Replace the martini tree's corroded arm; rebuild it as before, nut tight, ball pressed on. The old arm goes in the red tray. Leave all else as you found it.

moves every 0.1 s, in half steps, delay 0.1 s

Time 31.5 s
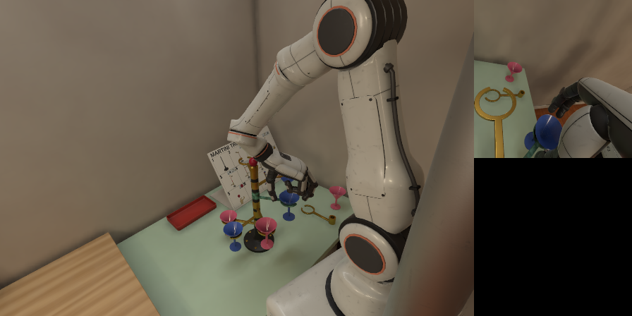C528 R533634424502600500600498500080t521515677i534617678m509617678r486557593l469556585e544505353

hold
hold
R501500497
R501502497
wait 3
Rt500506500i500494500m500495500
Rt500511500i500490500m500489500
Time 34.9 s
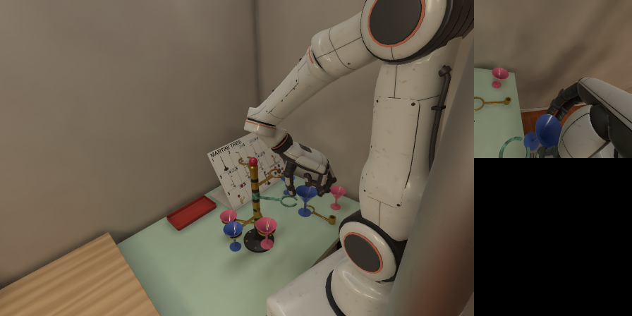C528 R545624414501600501600499500064t521523677i534608678m509608678r486558590l470556581e556502337

R449522423
R442524419
R439528421498498501500
R435532427
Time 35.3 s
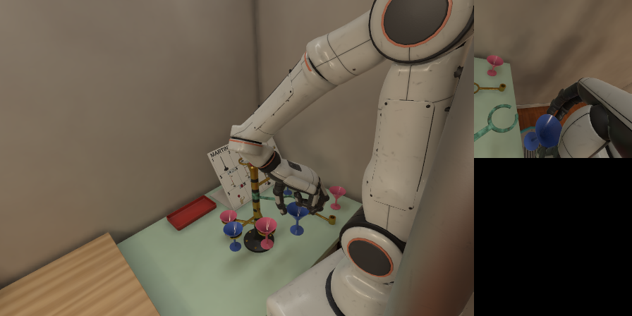C528 R534629398503600502600497500064t521523677i534608678m509608678r486558590l470556581e557502334

R430538434
R427544442495500503500
R424550450495498503500
R420554459
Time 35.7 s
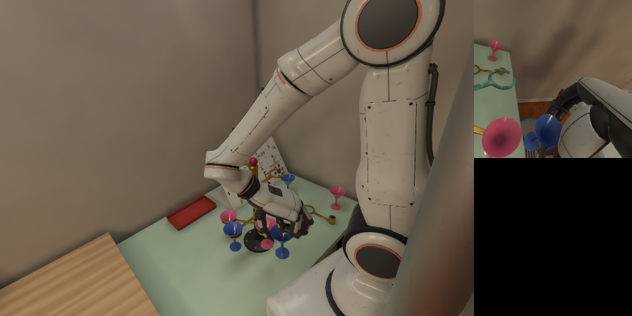C528 R519637384504600501600496501064t521523677i534608678m509608678r486558590l470556581e548503339

R418556465
R421558470
R420558473
R422558474497498504500
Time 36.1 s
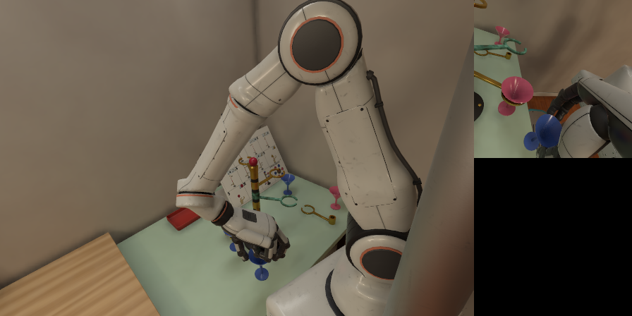C528 R501650376505600501600495502064t521523677i534608678m509608678r486558590l470556581e529508344

R433560477497498504500
R454558483
R476558492
R493554499
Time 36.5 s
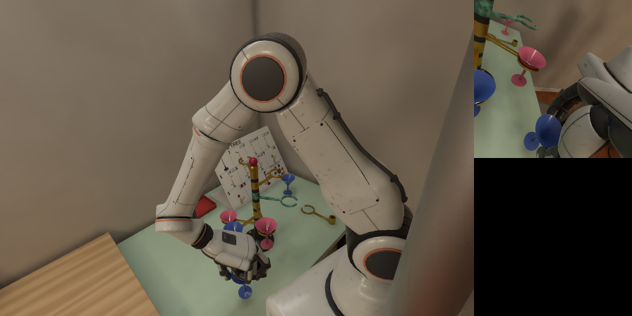C528 R488663371505600501600495503064t521523677i534608678m509608678r486558590l470556581e512517347

R500542500
R502524499
R503508501
hold
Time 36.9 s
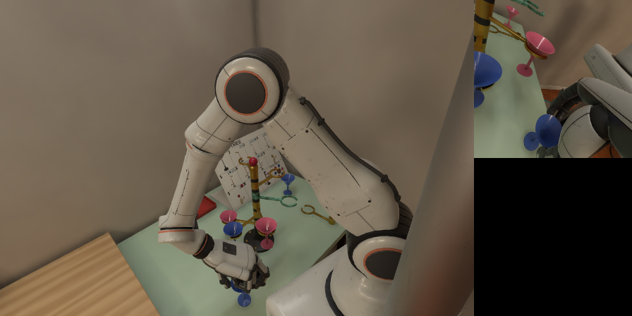C528 R488671371504600500600496503064t521523677i534608678m509608678r486558590l470556581e506521348

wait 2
Rt501502500
Rt500501500i500499500m500499500
Rt500499500i500501500m500501500
Rt500499500i500502500m500502500
Rt500498500i500503500m500503500
Rt500497500i500503500m500503500
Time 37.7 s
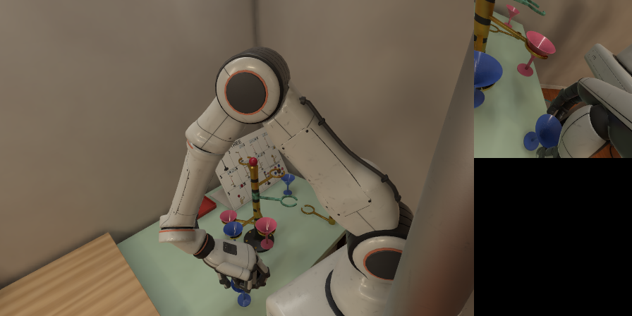C528 R488671371503600500600497503066t521522677i534609678m509609678r486558590l470556581e506521349

Rt500494500i500506500m500506500r500500501l500500501
Rt500494500i500507500m500507500r500500502l500499502
Rt500496500r500500503
Rl500500502
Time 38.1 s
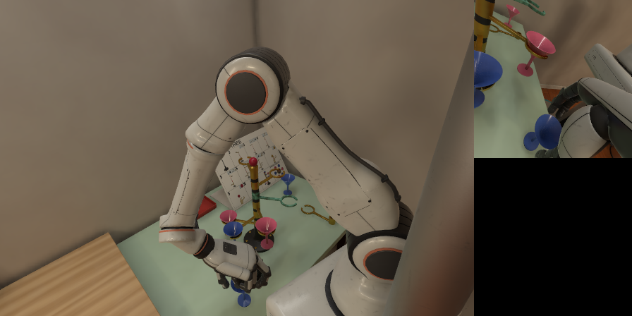C528 R488671371503600500600497503079t521516677i534616678m509616678r486558591l470556582e506521349

R502494499r500499502l500500502
R503474501
R502448504500502500500
R504424513500506500500
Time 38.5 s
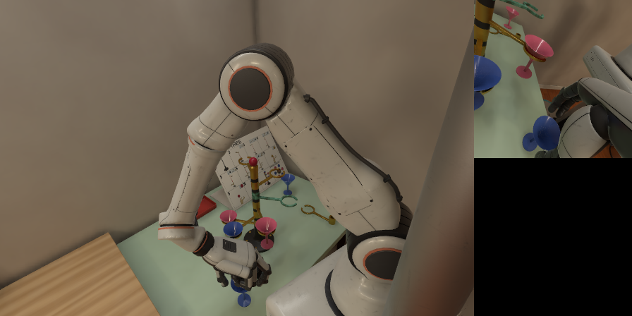C528 R488667371503600500600497503081t521515677i534617678m509617678r486557593l470556584e508520348

R508408525500512500500
R512402534500516500500
R513402540500518500500
R513406545502520499500
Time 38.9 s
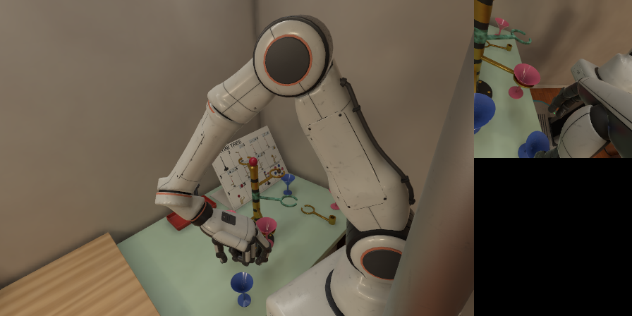C528 R489647377502600499600498494081t521515677i534617678m509618678r486557593l470556584e521512347

R513406549502520499500
R516410555502520499500
R518416560501522497500
R520420568501522497500
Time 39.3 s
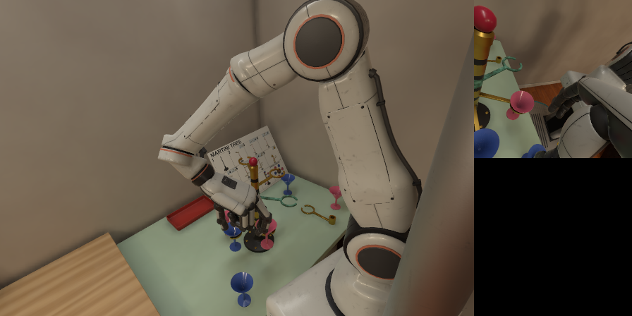C528 R492627388501600499598499479081t521515677i534617678m509618678r486557593l470556584e532507347

R521426574502520499500
R523432578502520499500
R525434582504520498500
R525436582504520498500
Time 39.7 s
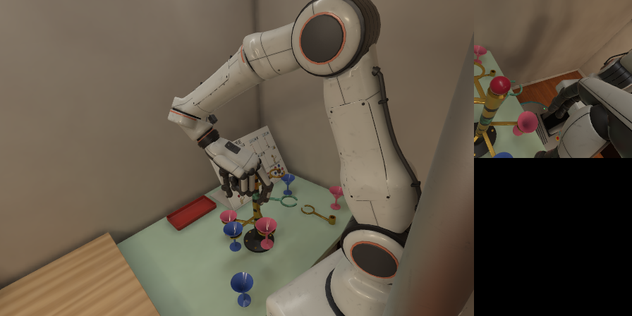C528 R496611404500600499593499463081t521515677i534617678m509618678r486557593l470556584e536507350

R525438582502518499500
R525436583502518499500
R525438582502520499500
R521452570502518499500
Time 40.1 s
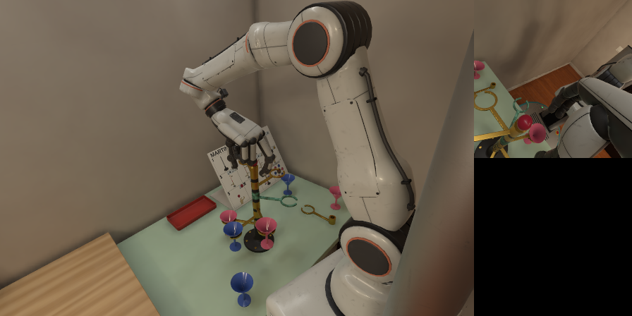C528 R501597421500600499587500451081t521515677i534617678m509618678r486557593l470556584e536509357

R517472556502512499500
R511502537504508498500
R509530522
R504554509502502499500
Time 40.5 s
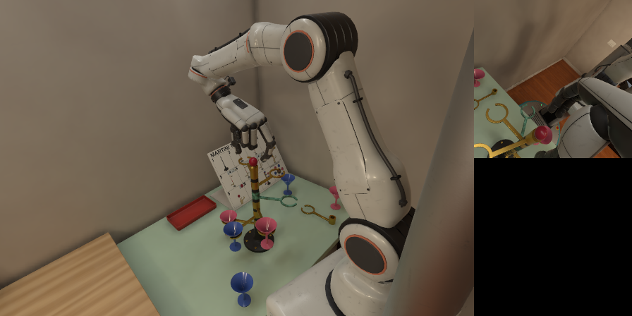C528 R503594432500600500582500443081t521515677i534617678m509618678r486557593l470556584e534512365

R503564501
R502554499
R502534499
R504514498
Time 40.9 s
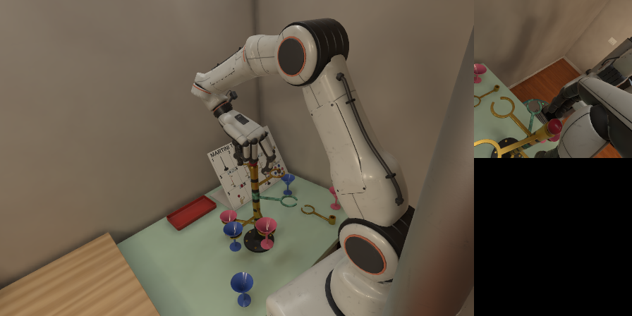C528 R503606433501600500582499443081t521515677i534617678m509618678r486557593l470556584e532514368

hold
hold
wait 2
Rt500505500i500494500m500494500
Rt500510500i500489500m500488500
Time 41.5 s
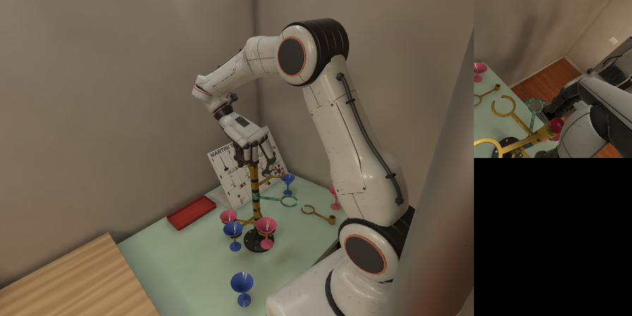C528 R504607433500600500582500443081t521515677i534617678m509618678r486557593l470556584e532514368

Rt500511500i500488500m500488500
Rt500511500i500488500m500487500
Rt500510500i500488500m500487500
Rt500510500i500488500m500487500
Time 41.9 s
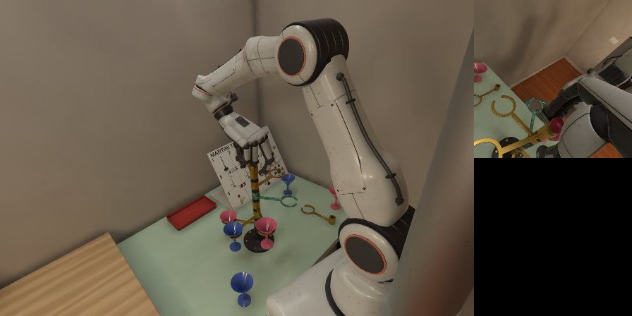C528 R504607433500600500582500443057t521526677i534604678m509604678r486557593l470556584e532514368

Rt500511500i500487500m500487500
Rt500512500i500487500m500487500
Rt500513499i499494499m500499499
Rt500502499i499499499m500497498
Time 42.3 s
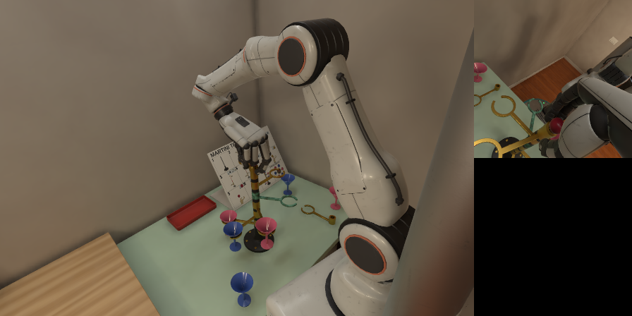C528 R504607433500600500582500443029t521539677i534589679m509590679r486557593l470556584e532514368

Rt501508497i498495498m500493496r499501499l501500499
Rt502520493i498488496m499486495r500500496l501500496
Rt503530489i497482494m499481492
Rt503532488i497482494m499481492r500500496l501501496
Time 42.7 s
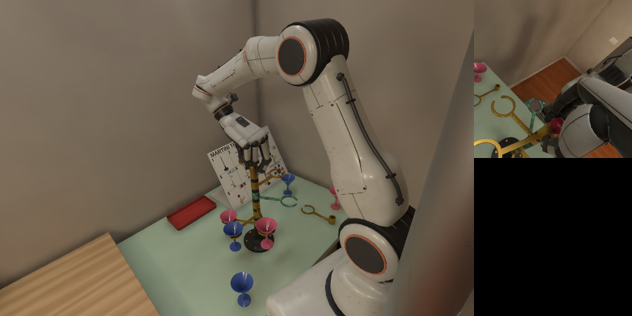C528 R504607433500600500582500443023t522544676i533588678m509589678r486557592l470556583e532514368

R499498498501478502500r500500496l501501496
R501498497501438502500r500500496
R501498497501410502500r500501496l500501497
R501498497500400500500r499501496l500501497
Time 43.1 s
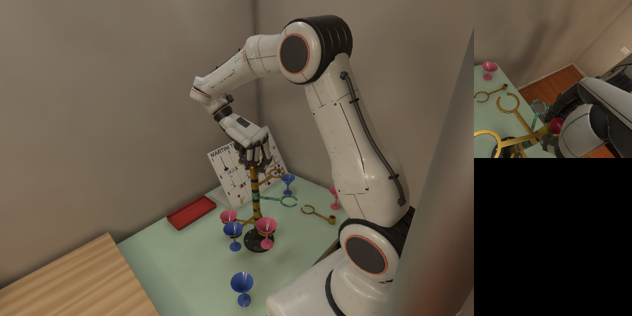C528 R504607433500600500592500461021t522545676i533587678m509588678r486557587l470557578e533512364

R501498497502400499500
R500498496502400499500r499501496l500501497
R500498496503402501500
R503498496501402502500
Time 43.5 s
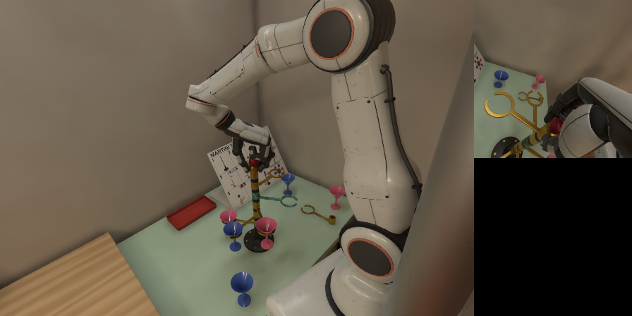C528 R504607433500600500594500534021t522545676i533587678m509587678r486557583l469558575e542505349

R503498496501400502500t501531488r500502499l500501499
R503498496501400502500
R503498496503408501500
R503498496503422501500t501532488m499483493r500502499
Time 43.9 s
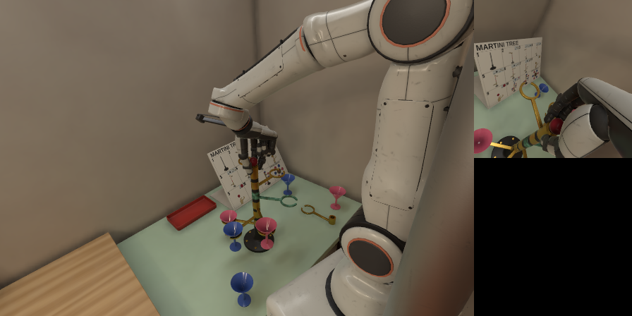C528 R504607433500600499546501589021t522545676i533587678m509587678r486559580l469559573e558502333

R503498496501432502500
R503498496501440502500
R504498496502454504500
R503498496501464502500
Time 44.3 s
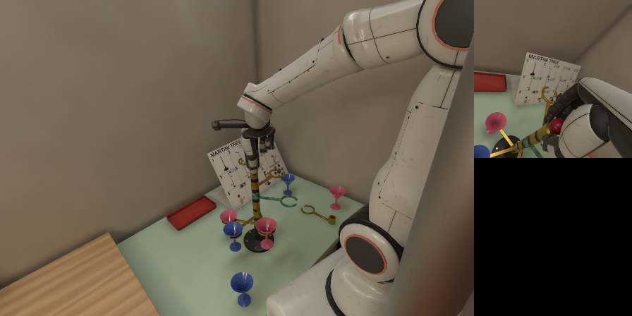C528 R504607433501600499494501600021t522545676i533587678m508587678r486561580l469559573e566503323

R504498498501466502500
R504498498501466502500
R504498498501466502500
R504498498500468500500
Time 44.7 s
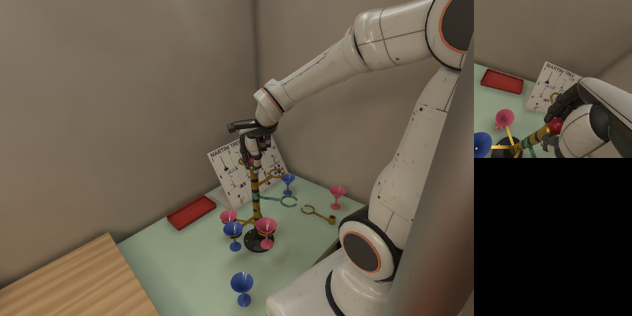C528 R504607432500600500467500594021t522545676i533587678m508587678r486561580l469559573e566503319

R504498500498468501500t500531488
R506498499498468501500
R506498499500468500500
R504498500500468500500
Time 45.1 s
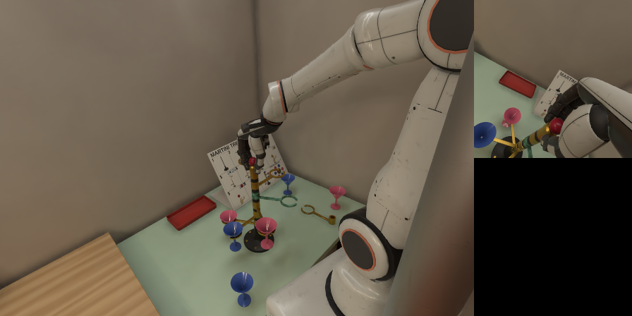C528 R504607432500600500445500584021t522545676i533587678m508587678r486561580l469559573e564503320

R504498500498466501500
R504498500498460501500
R504498500498454501500
R504498500498450501500
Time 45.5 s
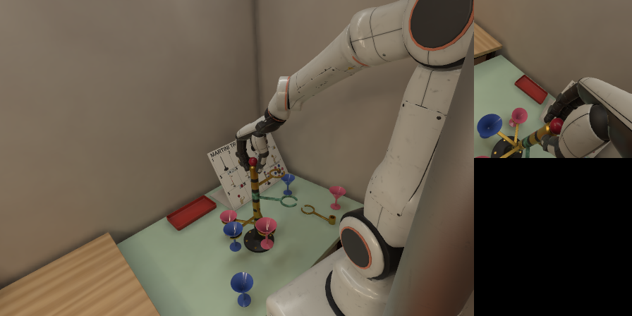C528 R504607432500600500425500566021t522545676i533587678m508588678r486561580l469559573e561502324

R504498500498446501500
R505498502498436501500
R505498502498426501500
R504498503498414501500
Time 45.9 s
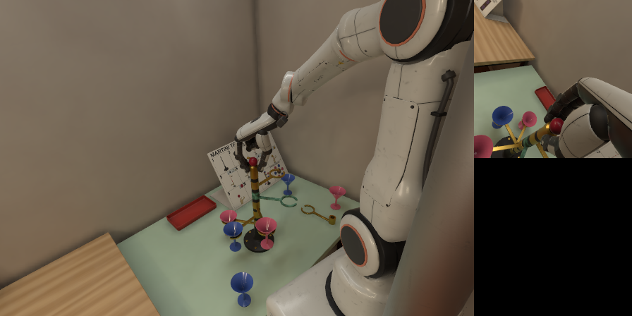C528 R504607432500600501404499529021t521545676i533587678m508588678r486561580l469559573e558502335

R504498503497406499500
R502498504497404499500
R502498504497400499500
R502498504496424497500t499531488
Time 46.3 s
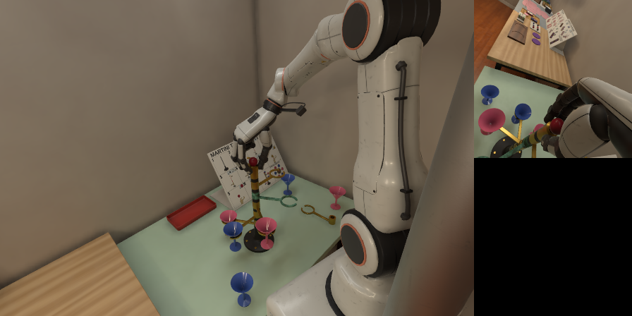C528 R504607432499600501407499463021t521545676i533587678m508587678r486561580l469559573e554505355

R501498502496464497500
R501498502
hold
hold
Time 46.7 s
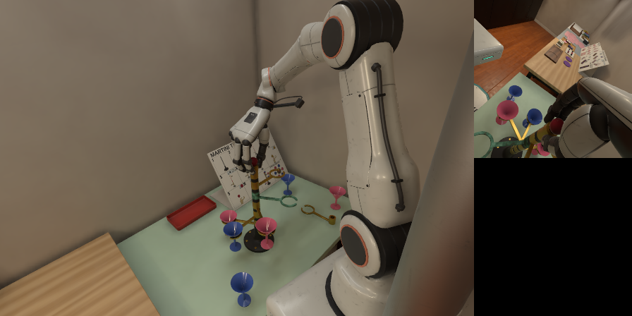C528 R504607433499600500426499433021t521545676i533587678m508588678r486561580l469559573e550509365

Rt500516495i499491497m500491496
Rt501500500i500500501m500499500
Rt500499500i500501500m500501500
Rt500499500i499502500m500501500
Rt499499499i499502499m500502499
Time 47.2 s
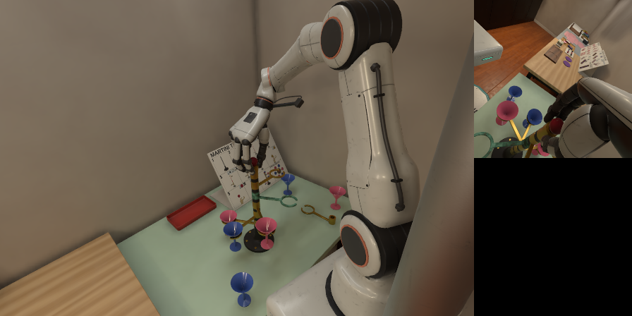C528 R504607433499600499425499433024t521543676i534588679m508589679r486561580l469559573e550509365

Rt499498500i500502500m500502500
Rt500491500i500509499m500510499r500497504l501498503
Rt500493501i500510500m500508500r500495505l500498504
Ri500507500r500498508l501497508
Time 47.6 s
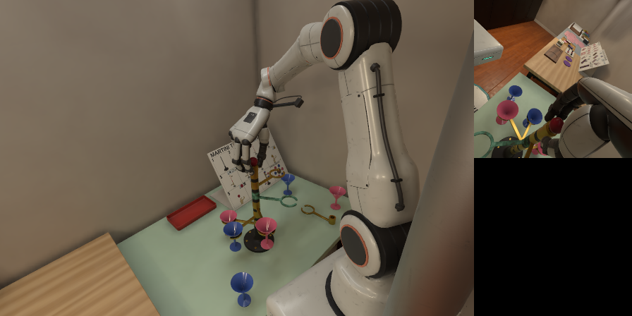C528 R504607433499600500425499433031t521540676i533592678m508593678r486560580l469559573e550509365

Ri500501500m501501500r500499505l500499505
R501498497500522500500r500500504l501500504
R501498497500560500500t501500500r500500503l500500502
R503498496502588499500r500500503l501500502
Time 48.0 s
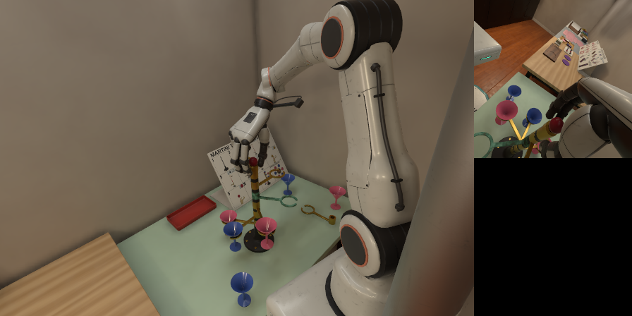C528 R504607433500600499422500438043t521535676i533599678m509599678r486557588l469557580e551508364

R504496496503598501500r500500503l500500502
R502496495504596503500r500500503l501500502
R503496496504590503500m500499500r500500503
R503498496505582502500l501499501
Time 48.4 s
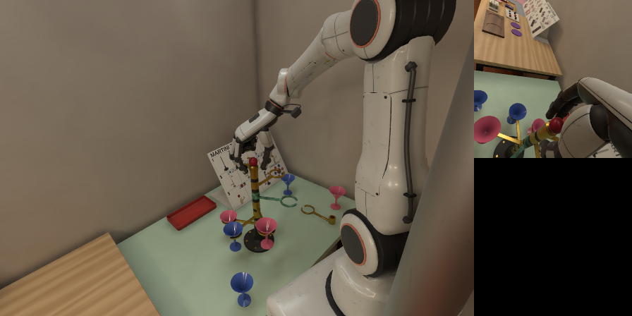C528 R504607433500600498400500502042t521535676i533598678m509599678r486557592l469556583e556503345

R501498497504568500500l500499501
R501496497504558500500
R499496498504552500500
R501498497503548501500
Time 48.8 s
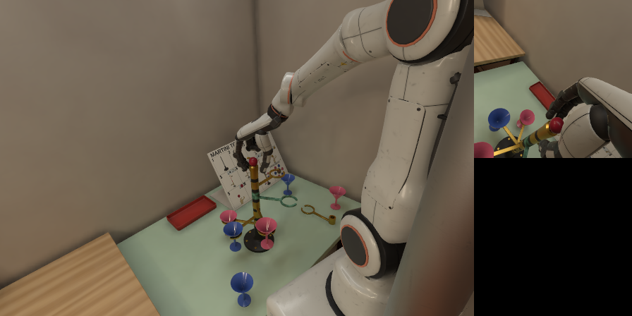C528 R504607432500600499415500553042t521535676i533598678m509598678r486557594l470555584e560502329

R500498500502542499500
R500498500504536498500
R499498498502534499500
R499498498502532499500
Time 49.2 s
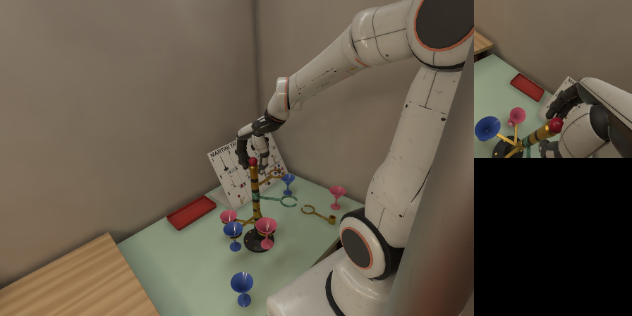C528 R504607432500600499437500577042t521535676i533598678m509598678r486557594l470555584e563503322

R500498500502532499500
R499498498502532499500
R499500498502532499500
R500500500502534499500
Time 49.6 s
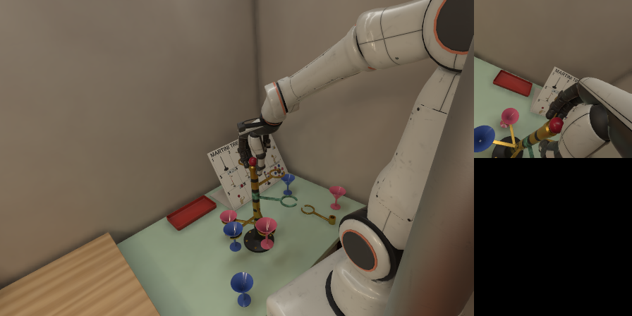C528 R504607432499600499458500591042t521535676i533598678m509598678r486557594l470555584e565503319

R500498500500534500500
R500498500500532500500
R500500500499532498500
R500500500499542498500
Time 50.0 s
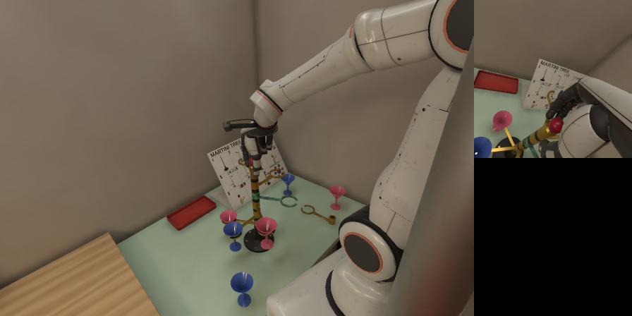C528 R504607432499600500483500599042t521535676i533598678m509598678r486557594l470555584e566503320

R498500501501556497500
R498500501501564497500
R499500503499572498500
R501500502499586498500
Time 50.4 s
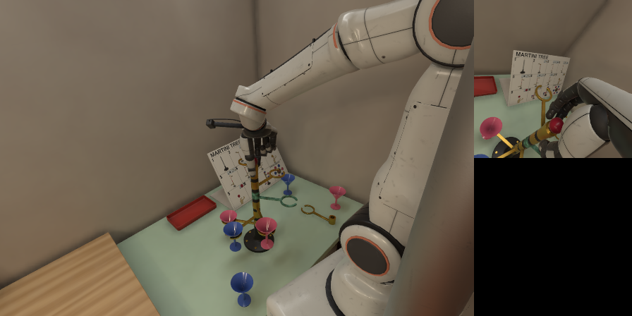C528 R504607432499600501522499598042t521535676i533598678m509598678r486557594l470555584e564502326

R498502501499596498500
R498502501497600499500
R500504500495598498500
R500504500495598498500
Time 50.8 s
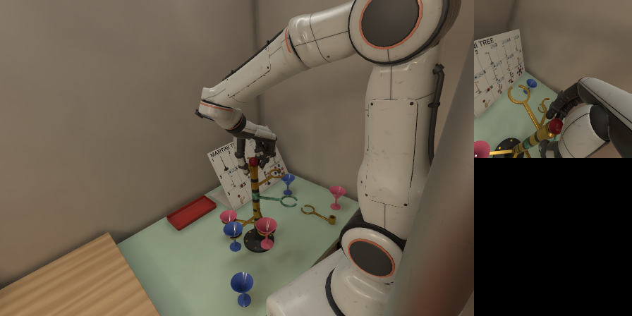C528 R504606433499600502580500561042t521535676i533598678m509598678r486557594l470555584e550503341

R500504500497598499500
R502502499497598499500
R503502501496598500500
R503504501496598502500
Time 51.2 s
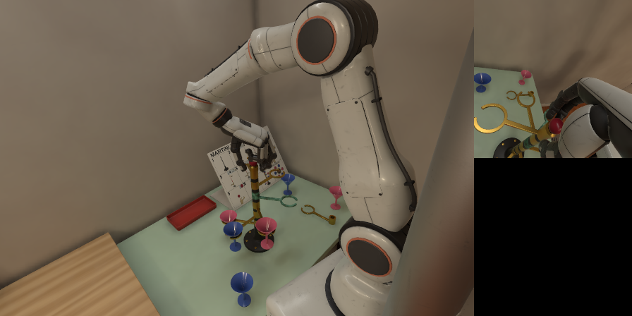C528 R504607433500600502600500491042t521535676i533598678m509598678r486557594l470555584e536509357

R502504499496572502500
R501500497496534502500
hold
R503500496
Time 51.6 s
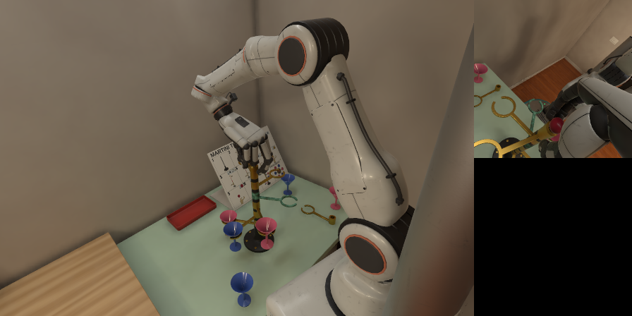C528 R503607433501600501582500442042t521535676i533598678m509598678r486557594l470555584e532514368

Ri500501500
Rt500505500i500495500m500494500
R502498499t500511500i500490500m500488500
Rt500511500i500489500m500488500
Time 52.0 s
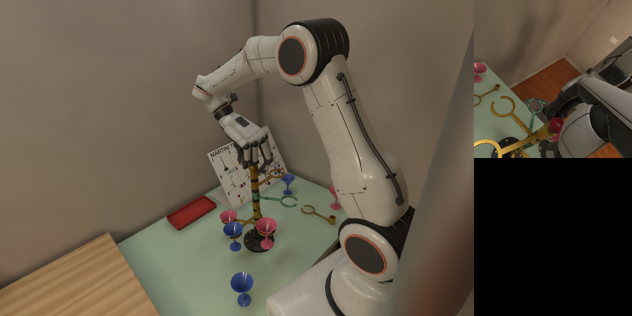C528 R504607433500600500582500442040t522536676i533598678m509597678r486557594l470555584e532514368

Rt500510500i500489500m500494500
Rt500501499i500501499m499498498
Rt501508497i499499499m499495497r500501496l501501497
Rt501515495i499495498m499491496r500500496l501501496
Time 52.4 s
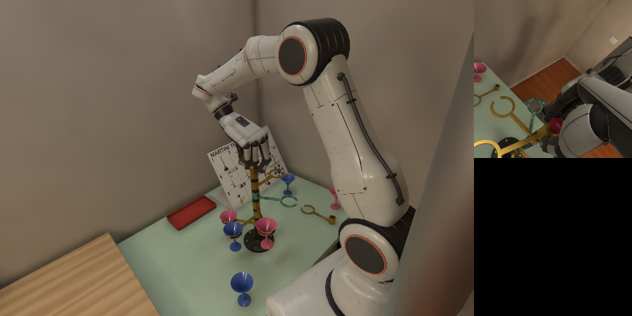C528 R504607433500600500582500442025t522543677i534589679m509590679r486557594l470555584e532514368

Rt501510497i499496499m500494498r500500496
R503498496501474502500t500511497i499495498m500492497r500500496l501501496
R503498496501432502500r500500496
R503498496501408502500m500493498r499500496l500501497
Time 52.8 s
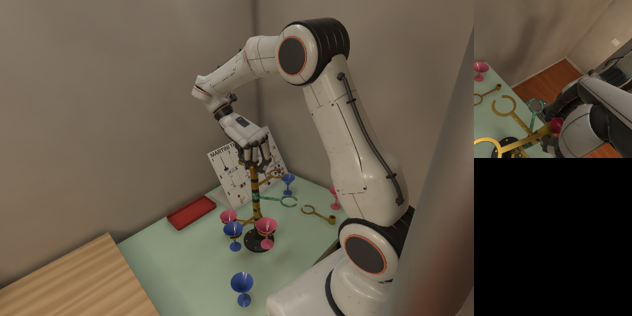C528 R504607433500600500586500449024t522544676i533590677m509589678r486557589l470557580e532513367

R503498496500402500500t500513497i500494499m500492498r499501496l500501497
R503498496502402499500t500515496m500492497r500501496l500501497
R502498495503402501500t500517495i499493498m500491496r500501496l500501497
R502498495503402501500m500491497r500501497l500501497
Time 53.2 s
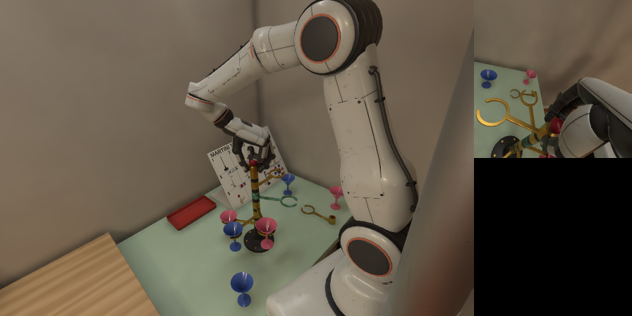C528 R504607433499600499598501518024t522544676i534589677m509588678r486558584l470558576e540506352

R503498496503400501500r499501497
R503498496503402501500r499502498
R503498496503404501500
R503498496503412501500
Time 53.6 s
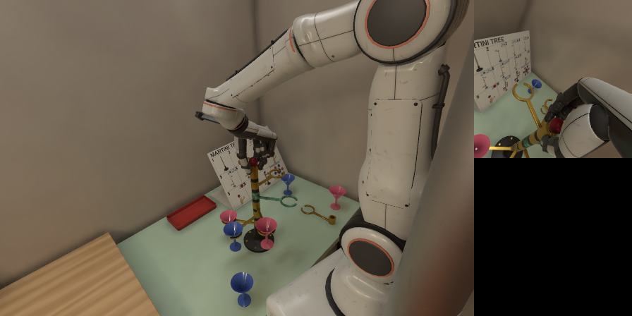C528 R504607432500600499559501580023t522544676i533589677m509589678r486559580l469559573e555502336

R503498496502424504500r500502499
R503498496502436504500
R503498496501444502500
R503498496501456502500
